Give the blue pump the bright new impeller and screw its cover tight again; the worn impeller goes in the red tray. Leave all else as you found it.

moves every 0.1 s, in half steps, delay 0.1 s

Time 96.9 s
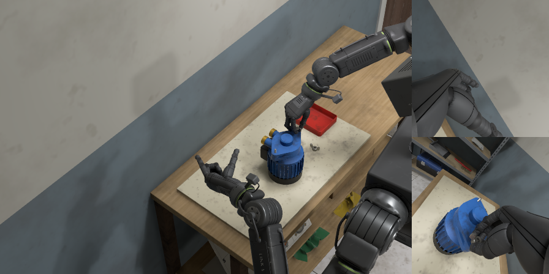C546 R550858600500600500413500451009t513528605i520549606m505550605r492534552l483533546e638788622 L491795519496492600599484503060t513511603i513413604m505463562r491466556l482467550e533841419

R501496499 L503500500500500503500t500497501i500503501
R501486499 L508506509495504513500t500495501i500505501
R501472499r500501498l500501499 L516514520491508525500t500496501i500505501
R501460499 L527524535485514542500t500495501i500503500
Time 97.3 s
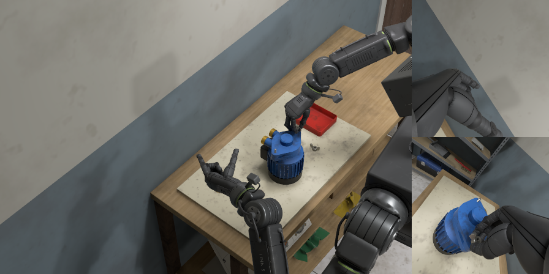C546 R550857600500600500413500451009t513528605i520549606m505551605r492533550l482533545e638788622 L492796520497493600599488502054t513507604i513417606m505463562r491466556l482467550e533842419

R503452497500498500500 L537532548480518555500t500494501i500501500
R516442499500492500500 L542536556475522564500t500478502i500516501m500500498r500500498l500500498
R535438500500484500500e537482495 L546538561474522569500t500498500i500497499m501500500r500500499l500500499
R569458501500476500500 L545540562474524569500t500486501i500508501m500500499r500500499
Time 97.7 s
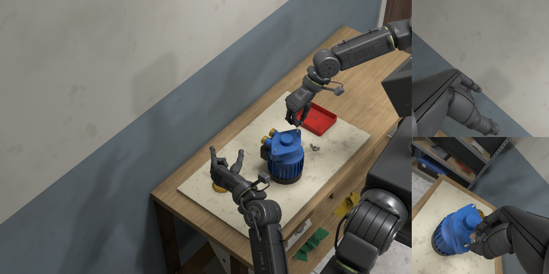C546 R551849600500600500414500449009t513528605i520549606m505551606r492534549l482534544e640786622 L497802528507506600598518492035t513495606i513431608m505463561r491466555l482467549e533842419

R596492503500470500500t501511497i499495498m499494498r500501499l500501499 L548540562475524570500t500510498i500484497m500500501r500500501l500500501
R600542502499468499500t501512496i499494498m499493497 L548540562475524570500t500499500i500495499
R588582503499466499500t501513496 L548538562474524571500t501484499i501512500m500500499r500499498l500500499
R565614502499466499500r500501499 L548538562472524570500t500506499i500494498m500500501r500499500l500500501
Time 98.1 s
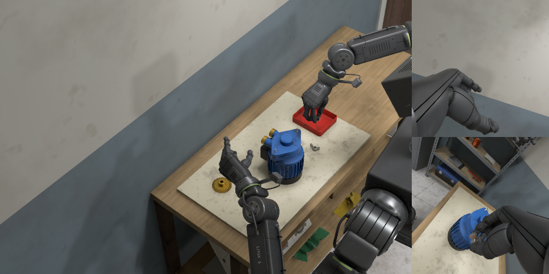C546 R565849600500600501423500436008t512529605i521549605m505550606r492535548l482535543e652787620 L505809538514524596581552475039t513496606i513426608m505463562r492466556l482467550e528840421

R548628501500468500500i498494498 L545540562472524570500t500494500i500501500m500500499r500500499l500500499
R538632500500470500500t502513496e470532506 L545540562472524570500t499502499i499497498m500500501r500500501l500500501
R537632498500470500500 L548540562475524570500t500497499i499500498
R534628498500470500500 L549538561475524570500t500505499i500495497r500500501
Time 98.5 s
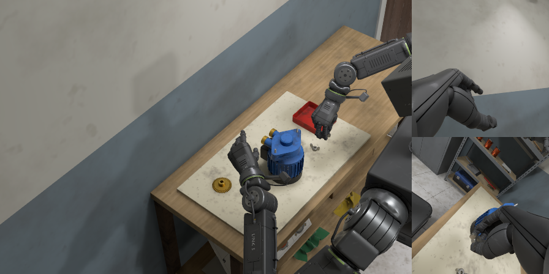C546 R573870601500600500436500423007t512529605i520549606m504550605r492536547l482535543e653794620 L512816549512544589551574456029t513490606i513432608m505463562r492466555l482467550e520834426

R533622500500472500500 L551540562475524570500t500512499i500488498
R524598499500480500500 L551538562472522570500t500512499i500488499
R514572498501486501500 L551540562472522570500
R506548497 L551540562472522570500t500504500e444426583
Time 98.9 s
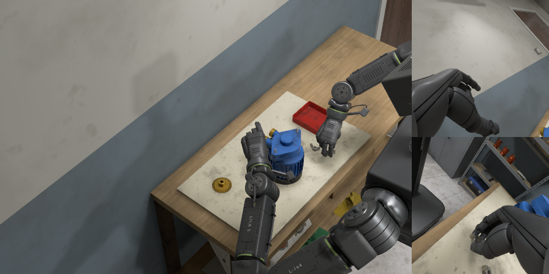C546 R578890601500600499448500415007t512529605i520549606m504550605r492536547l482535543e647800621 L520824559502559580513579441046t513500604i513421605m505463562r492466556l482467550e511827436

R504534499 L551540562474524571500
L551540562474524571500
R501508499 L552542561472524570500
L552542561472522570500
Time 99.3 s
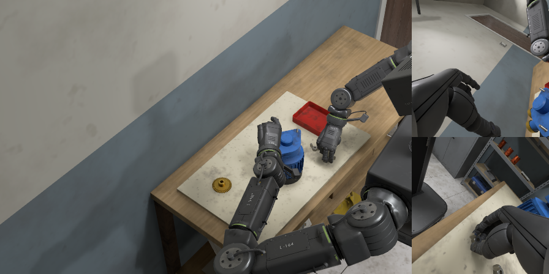C546 R578895601500600500450500413007t512529605i520549606m504550605r492536547l482535543e644804621 L528831570486569572475567431049t513503605i513419605m505463562r492466556l482467550e503816450

L551542559472522570500
L549542561472522570500
L549544558472524570500
L546544555474524569500
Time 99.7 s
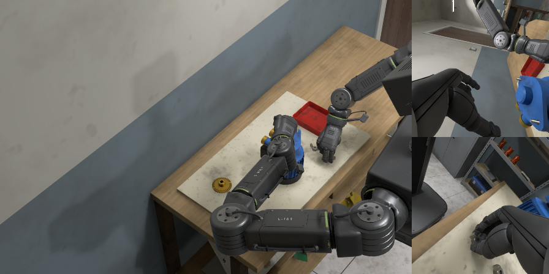C546 R578895601500600500450500413007t512529605i520549606m504550605r492536547l482535543e644804621 L535839580467570564444539427049t513503605i513419605m505463562r492466556l482467550e500804469

L541544546475522567500
L532544533480516555500
L521542522486512538500
L511530509492506521500
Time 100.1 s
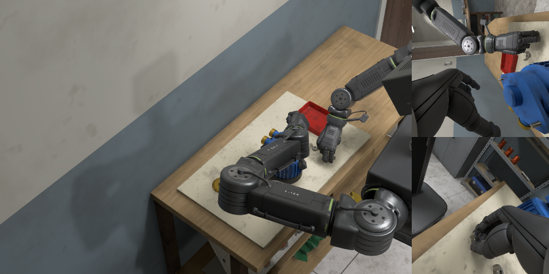C546 R578895601500600500450500413007t512530605i520549606m504550605r492536547l482535543e644804621 L541846588450563560427506432049t513503605i513419605m505463562r492466556l482467550e504792489

Rt502512496i498492497 L504516502e509492519
Le505494509
hold
hold
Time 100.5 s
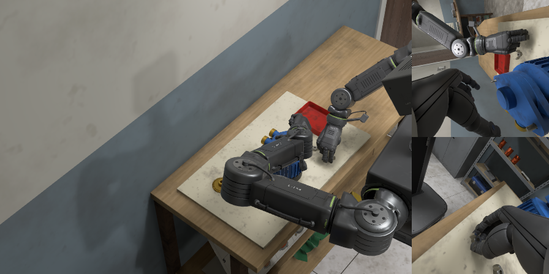C546 R578895601500600500450500413007t512529605i520549605m504550605r492536547l482535543e644804621 L542849589447561559425500433049t513503605i513419605m505463562r492466556l482467550e507791493

hold
hold
hold
L502498496
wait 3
Rt501509497i499494498m500495498 L497512497t500498500i500503500
R500498497t500503499i500498499m500498499 L496526498499502499500t500495500i500505500
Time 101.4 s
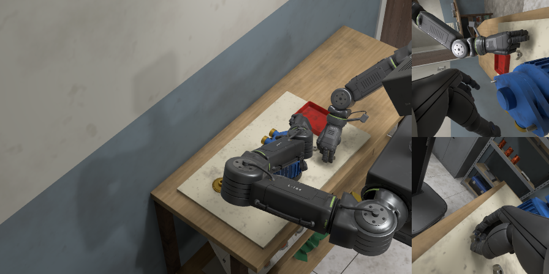C546 R578895601500600500450500413007t512529605i520549605m504550605r492536547l482535543e644804621 L542849589447561559425500433049t513503605i513419605m505463562r492466556l482467550e507791494

R500496497t500499500i500501500m500501500 L496538498i500505500
R501492499t500499500i500502500m500501500 L497540497t500496500i500505500
R501478499t500498500i499502500m500502500e504486502 L500538497500500500500t500496500i500505500
R500462497t500498500i500502500m500502500e510478502 L502532496t500496500i500505500
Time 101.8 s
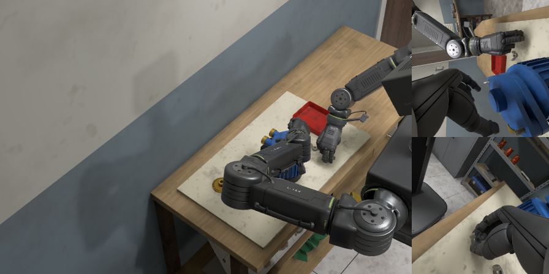C546 R578895601500600500450500413011t512528605i520551606m504552606r492536547l482535543e644804621 L541854589448562559425500434041t513498605i513424605m505463562r492466556l482467550e507795493

R500440497t500494500i500506500m500506500r500499501l500500501e516470502 L502522496i500505500
R500426497t501491500i500509500m500509500r500499504l500499503 Lt500497500i500505500
R500430497m501507500r500499503 Lt500497500i500505500
R500444497r500499506l500498504 Lt500497500i500505500
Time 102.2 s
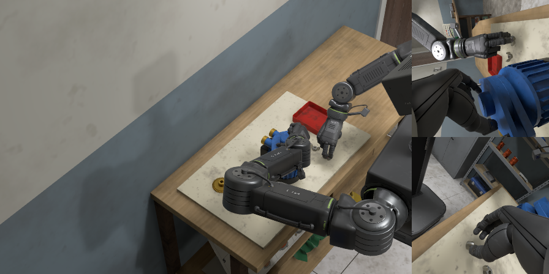C546 R578887601500600500450500413021t512522605i520556606m504557606r492535549l482535544e647799621 L541859589448562559425500434034t513494605i513431605m505463562r492466556l482467550e507799493

R500466497l500500503 Lt500497500i500505500
R500482497 Lt500496500i500505500
Rr500500502l501500502 Lt500496500i500505500
Lt500496500i500501500
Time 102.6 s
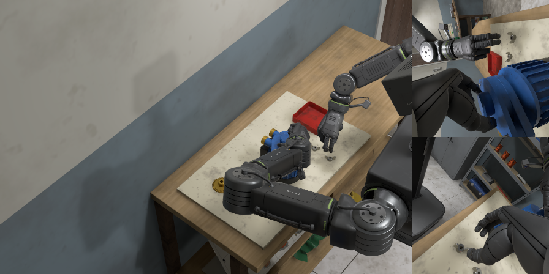C546 R578880601500600500450500413030t513518605i520561606m505561606r492534554l482534548e650797620 L541859589448562559425500434028t513491605i513436605m505463562r492466556l482467550e507799493

Lt500496500i500499500
Lt500495500i500499500
Rl500500501 Lt500495500
Lt500496499i500506499
Lt501488498i502514497m500500498r500500498l501500498
Lt501480495i502522494m500500497
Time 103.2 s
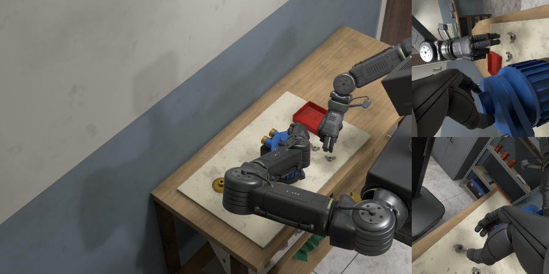C546 R578880601500600500450500413030t513518605i520561606m505561606r492534555l482533550e650797620 L541859589448562559425500434023t513486605i513436605m505463562r492466556l482467550e507799493

Lt502478495i503522494r500500497
Lt502477494i503522494m500500497l501500498
Lm500500497r500500498
Lt502477494r500500498l501500498
R499498496 Lm500500497r500500498l500500498
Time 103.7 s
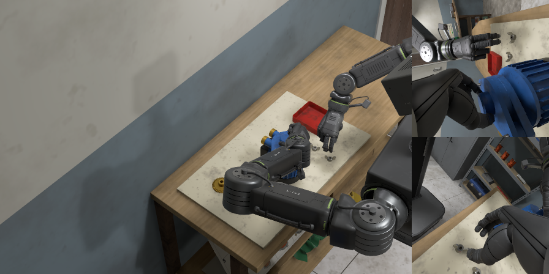C546 R578880601500600500450500413030t513518605i520561606m505561606r492534555l482533550e650797620 L541859589448562559425500434021t513485604i514439605m505463558r492466552l483467547e507799493

hold
Lm500500498r500500498l500500498
Lm500500498r500500498
hold
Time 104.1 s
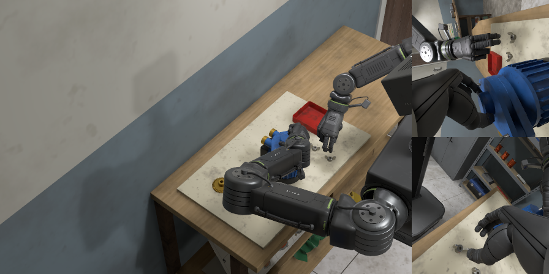C546 R578880601500600500450500413030t513518605i520561606m505561606r492534555l482533550e650797621 L541859589448562559425500434021t513485604i514439605m505463554r492466550l482467545e507799493

hold
Ri500501500m500499499 Lm500499499r500499499l500499499
Rt500494501i499508501m499492496
Rt500484501i497518501m499479480
Rt500476499i495524499m499479468
Rt500477498i495520497m501486467 Lr499499499l500499499
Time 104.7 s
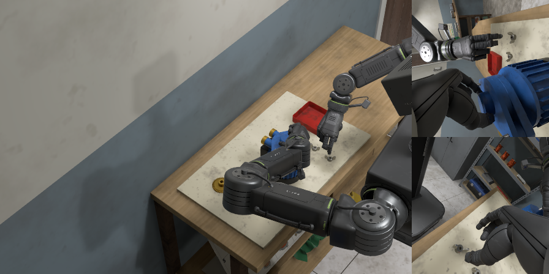C546 R578880601500600500450500413038t513509606i518573607m504546594r492534555l482533550e650797621 L541859589448562559425500434021t513485604i514439605m505462553r492466548l482466544e507799493

Ri496511497m501495478
Rm501498488
Ri499503499m500499494
hold
